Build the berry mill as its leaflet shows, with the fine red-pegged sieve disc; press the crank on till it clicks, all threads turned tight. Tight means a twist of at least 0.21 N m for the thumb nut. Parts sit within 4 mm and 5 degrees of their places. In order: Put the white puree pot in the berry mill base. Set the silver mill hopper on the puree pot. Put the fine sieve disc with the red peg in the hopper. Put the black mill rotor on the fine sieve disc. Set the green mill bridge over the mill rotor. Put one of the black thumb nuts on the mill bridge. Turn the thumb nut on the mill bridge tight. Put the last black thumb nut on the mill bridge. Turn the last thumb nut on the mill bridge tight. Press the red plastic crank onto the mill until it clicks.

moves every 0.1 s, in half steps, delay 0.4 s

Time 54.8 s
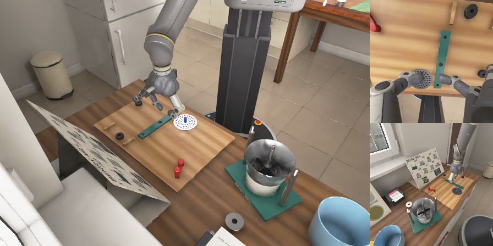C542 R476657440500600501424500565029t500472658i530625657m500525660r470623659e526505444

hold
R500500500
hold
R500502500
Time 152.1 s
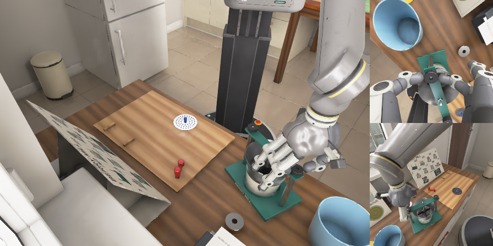C542 R567632353500600500405500468033t500470658i530595676m500527660r470595676e574508436

R500500500500394500500i500510492r500510492
R500500500502394501500i500505495
R500500500502394501500i500504496r500504497
R498500499500394500500
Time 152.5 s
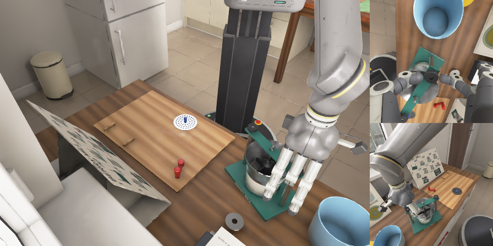C542 R567632354500600500461500408034t500470658i530617664m500527660r470618663e567507436

R497500501500394500500i500503497r500502498
R499500502500394500500i500503497
R502500501500396500500
R500500500500396500500i500503497
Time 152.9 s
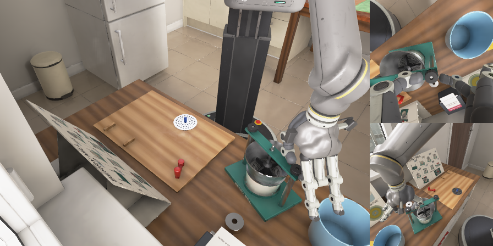C542 R567632353500600500551500414034t500470658i530621660m500527660r470624658e561507435

R500500500502396501500i500503497
R500500500502398501500i500503497
R500500500500400500500i500506495
R500500500500400500500
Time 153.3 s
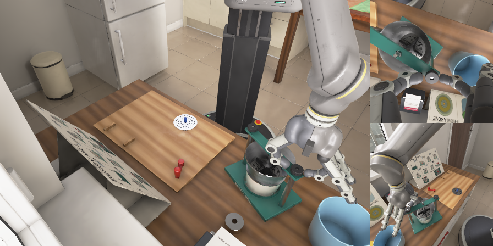C542 R567632354500600499598500479034t500470658i530619662m500527660r470625657e554508435

R500500500500398500500i500508493
R500500500501400498500i500503497e459520501
R500500500500430500500e459520501
R498500499500474500500
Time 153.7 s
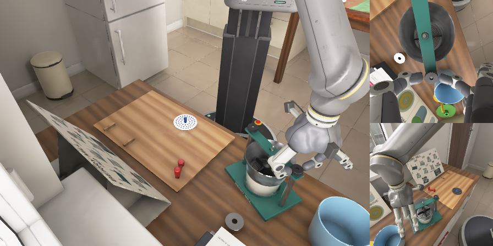C542 R567632354499600500584501555034t500470658i530622660m500527660r470625657e549510435

R502500501500496500500
R502500501
Rt500502500m500498500
R498500499500504500500t500505500m500495500
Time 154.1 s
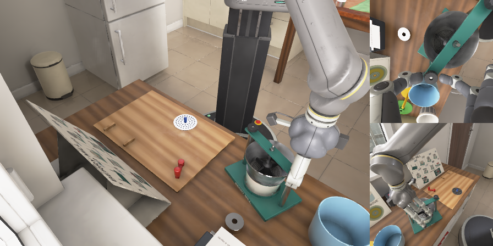C542 R566631353500600500546500589034t500470658i530624657m500527660r470625657e543513436

R502502501500506500500t500505500
R502502501500506500500t500504500m500495500
R500502500500508500500t500499500m500499500
R500502500500516500500t500501499i500497502m500495498r500497503
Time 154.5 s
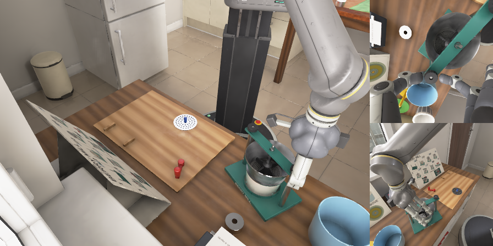C542 R567632354500600500546500589033t500470658i530624657m500527660r470625657e543513436

R500502500500528500500t500504497i500493506m500491495r500493506
R500500500500554500500t500506497i500493506m500489495r500493506
R500498500500582500500i500492506r500492506
R500498500500596500500t500507498i500492506m500489496r500492506
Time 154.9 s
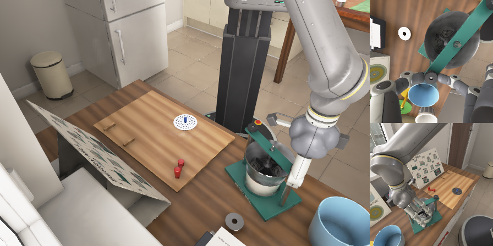C542 R567632354500600500552500586028t500473658i530624657m500524661r470625657e543513436

R500498500500600500500i500492506r500492506
R500498500500600500500i500492505m500489496r500492505
R500500500500600500500t500507497i500492505r500492505
R500500500500602500500i500492505r500492505
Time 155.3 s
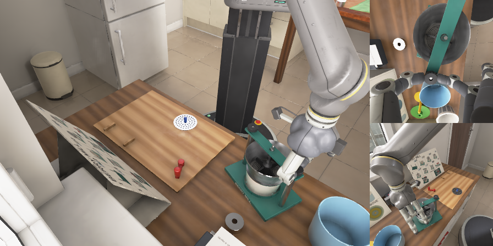C542 R567632354500600500586500551025t500474657i530616664m500522659r470616664e547511435

R500498500500604500500i500492505r500492505
R500498500500604500500i500492504r500493504e517494500
R499500502500604500500
R499498502500606500500
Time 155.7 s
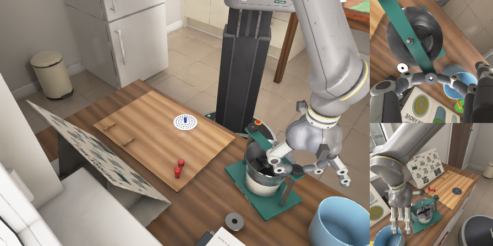C542 R567632354500600500597500476025t500474657i530606670m500522660r470607670e552510435

R499498502500606500500i500497501m500488495r500498501
R499500502500604500500
R499500502500604500500
R499498502500606500500
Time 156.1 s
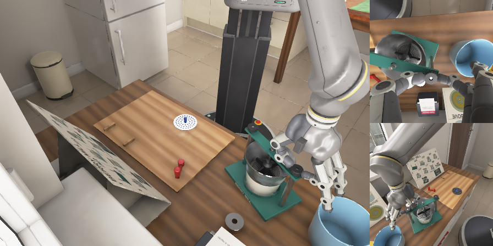C542 R567632353500600500549500413025t500474657i530597675m500522660r470599675e556508435

R499498502500604500500
R501498503500604500500
R501498503500604500500
R501500503500604500500
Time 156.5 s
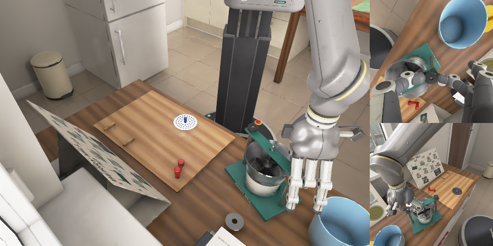C542 R567632353500600500469500405025t500474657i530595676m500522660r470598675e562507435

R501498503500606500500
R501498503500606500500
R502500501500604500500
R502498501500584500500
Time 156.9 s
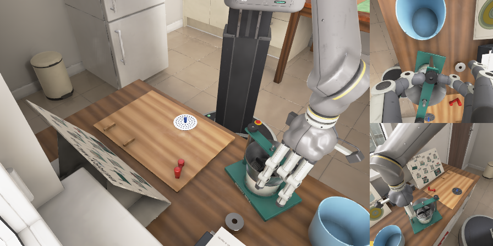C542 R567632353500600500406500467025t500474658i530595676m500522660r470598675e569507435

R502498501500542500500
hold
hold
R502498501500496500500t500505498m500490496
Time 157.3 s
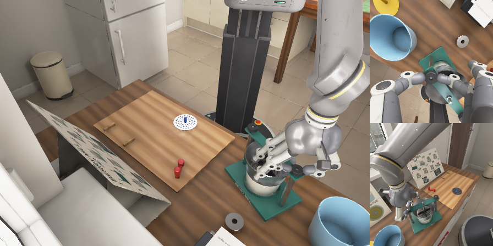C542 R567632353500600500409500541025t500474658i530595676m500522660r470598675e576509436

R502498501500492500500t500502499m500496498
R502498501500482500500t500499500m500501500
R502498501500470500500t500498500m500502500
R499500502500438500500t500497500m500502500
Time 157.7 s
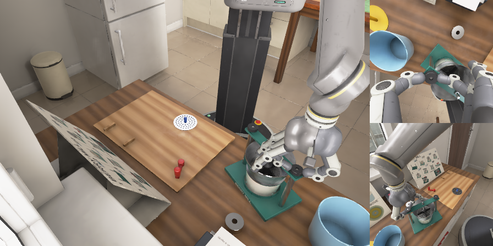C542 R567632353500600500411500545025t500474658i530595676m500522660r470598675e577509436

R499500502500406500500t500496500m500502500e464492498
R500500500500394500500t500497500
R498500499500394500500
R500500500500394500500i500505497m500501499r500505497
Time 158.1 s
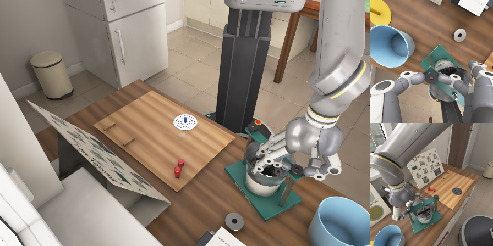C542 R567632354500600500402500518029t500473658i530595676m500526661r470598675e574508436

R500498500500394500500i500516492r500515491
R500498500500394500500i500517491r500516490
R500500500500394500500i500516490r500516489
R500500500501394498500i500514490r500513490
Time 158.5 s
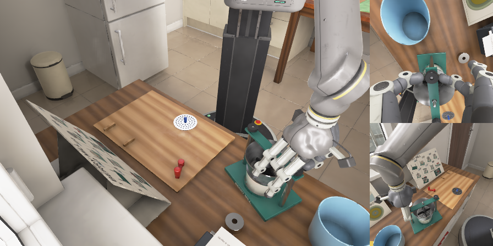C542 R567632354500600500414500448033t500470658i530595676m500527661r470598675e567507435

R497500501501394498500i500512491r500510492
R497500501500394500500t500501500i500508493
R500500500500396500500r500504497
R502500501500396500500i500502498
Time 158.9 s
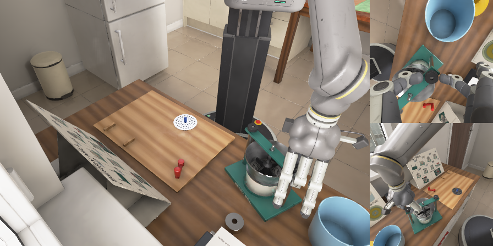C542 R567632354500600500491500400034t500470658i530616664m500527660r470617663e560507435

R500500500500398500500i500503497
R500500500500400500500i500503497
R498500499500400500500i500503497
R500500500500398500500i500503497
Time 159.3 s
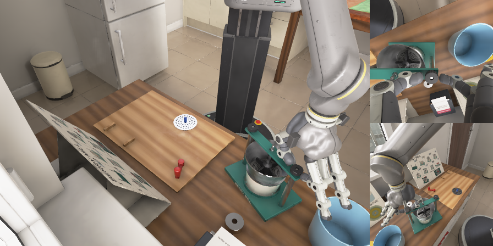C542 R567632353500600500567500425034t500470658i530620661m500527660r470625657e554508435

R500500500499398502500i500503497
R500500500500400500500i500506495
R500500500500400500500
R499502502500398500500e462520502
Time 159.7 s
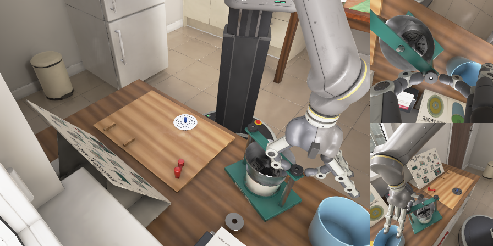C542 R567632354500600500599500485034t500470658i530619662m500527660r470625657e549510435

R501502503500396500500e440536504
R498498499500424500500e452534502
R499498497500468500500
hold
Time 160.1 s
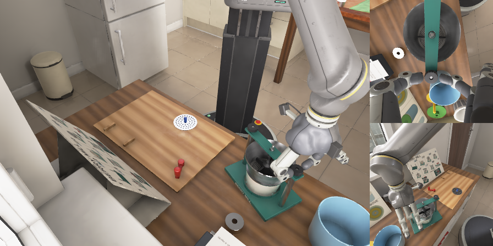C542 R567632354500600500574500568034t500470658i530623658m500527660r470625657e543513436

hold
hold
hold
hold
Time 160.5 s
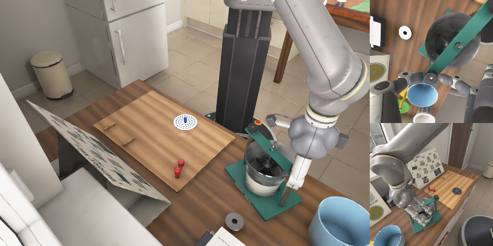C542 R567632353500600500546500589034t500470658i530624657m500527660r470625657e537517436

R499500502
hold
hold
hold
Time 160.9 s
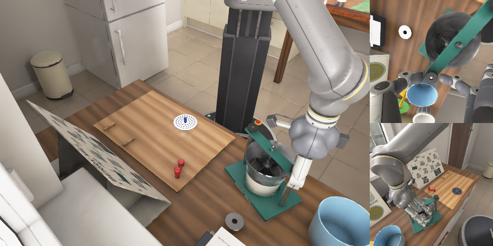C542 R567632353500600500546500589034t500470658i530624657m500527660r470625657e537517436

R501500498500502500500t500505500m500495500
R499502497500506500500
R498502499500506500500
R499500502500508500500t500499500m500501500
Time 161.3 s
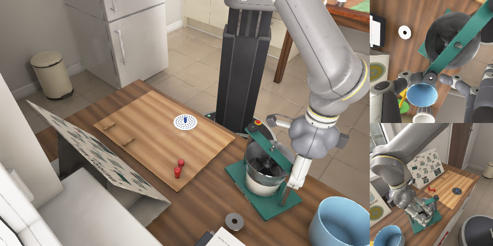C542 R567632354500600500546500589033t500471658i530624657m500527660r470625657e537517436

R499500502500520500500t500500499i500499500m500496498r500499501
R500500500500536500500t500503498i500496504m500491496r500495504
R502500501500564500500t500506497i500493506m500488495r500491507e529480497
R502500501500592500500i500492506m500490496e553466496
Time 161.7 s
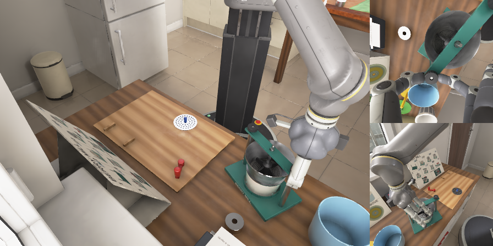C542 R567632353500600500553500585028t500473658i530624657m500525660r470625657e537517436

R501498498500602500500t500507497i500492506m500490496r500492506
R499498497500600500500t500507498i500492506r500492506
R498498499500600500500i500492505m500490496r500492505
R498498499500600500500i500492505r500492505
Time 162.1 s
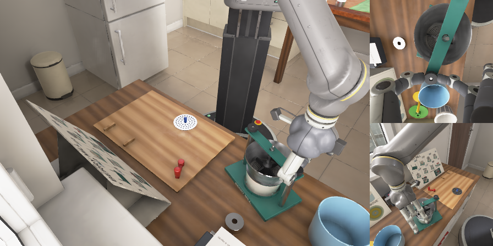C542 R567632354500600500590500544024t500474657i530616664m500522659r470617663e543513435

R498498499500600500500i500492505r500492505
R498498499500600500500i500492505r500492505
R498498499500602500500i500492505r500492505
R498498499500604500500
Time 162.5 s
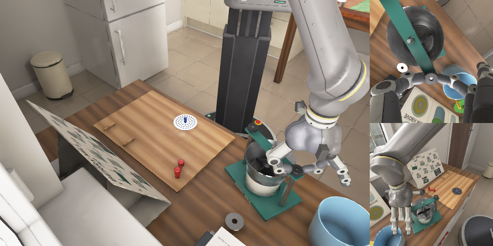C542 R567632354500600500597500477024t500475657i530608670m500522659r470608669e548511435

R500500500500604500500
R498500499500604500500
R497498501500604500500
R499498502500606500500
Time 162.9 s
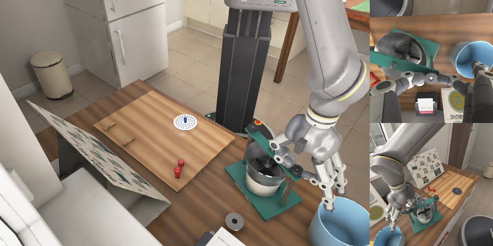C542 R567632353500600500543500410024t500475658i530599675m500522659r470599675e554509435

R499500502500606500500
R497498501500604500500
R499498502500604500500
R499498502500604500500
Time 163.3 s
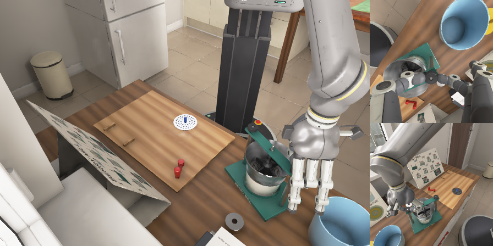C542 R567632353500600500473500404024t500475658i530598675m500522660r470598676e560508435

R499498502500606500500
R499498502500606500500
R499498502498604499500
R499498502498602499500
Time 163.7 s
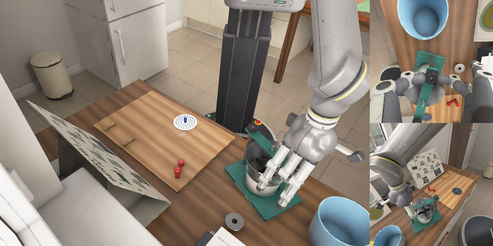C542 R567632353500600500412500453024t500475658i530598675m500522660r470598676e567508435

R499498502500572500500
R500498500500530500500
hold
hold
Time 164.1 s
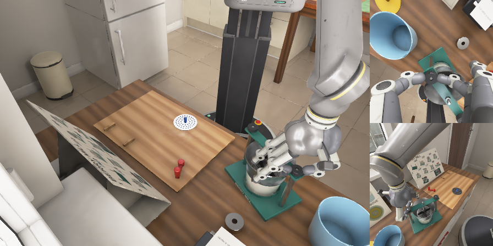C542 R567632353500600500405500532024t500475658i530598675m500522660r470598676e574508435

hold
hold
R502498501
hold
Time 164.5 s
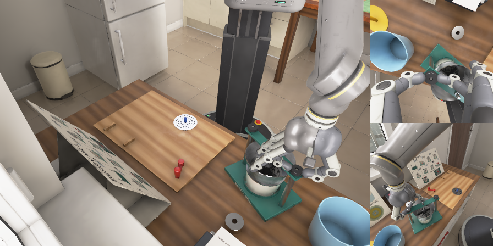C542 R567632353500600500411500545024t500475658i530598675m500522660r470598676e575509435

R502496501
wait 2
R502498501500496500500t500504498m500493497
R502498501500492500500t500501499m500498499
R501498503500486500500t500499500m500501500
R499498502500472500500t500497500m500502500
R499498502500440500500t500496500m500503500
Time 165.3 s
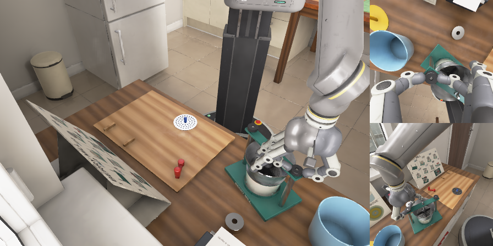C542 R567632353500600500410500543024t500475658i530598675m500522660r470598676e575509435

R500498500500408500500
R500500500500396500500
R498500499500394500500i500505497r500505497
R500500500500394500500i500514492m500501500r500514491
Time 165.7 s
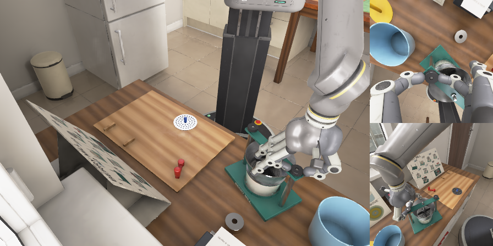C542 R567632354500600500402500518030t500473658i530598675m500526660r470598676e573508435

R500498500500396500500i500515491r500515491
R497500501500396500500i500517488r500516489
R498500499500394500500i500512491r500513490
R500500500500394500500i500509493r500510492
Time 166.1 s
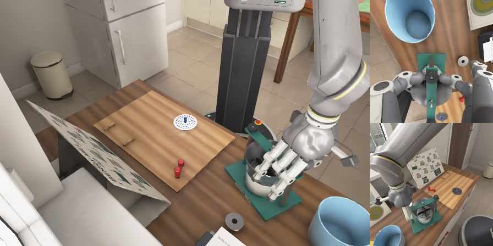C542 R567632353500600500420500440033t500470658i530603673m500527660r470603673e566507435

R500500500500394500500i500507493r500507494
R499500502502396501500
R500500500502396501500i500504496r500502498
R500500500500394500500
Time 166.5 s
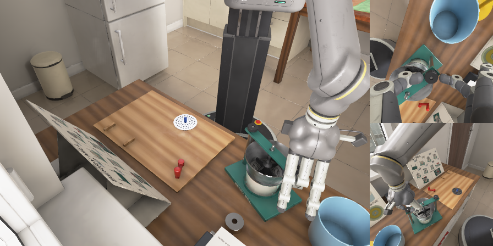C542 R567632353500600500489500401034t500470658i530620661m500527660r470620661e560507435

R500500500500396500500i500505496
R499500502500398500500i500505496
R500500500500398500500i500505496
R500500500500400500500i500502498
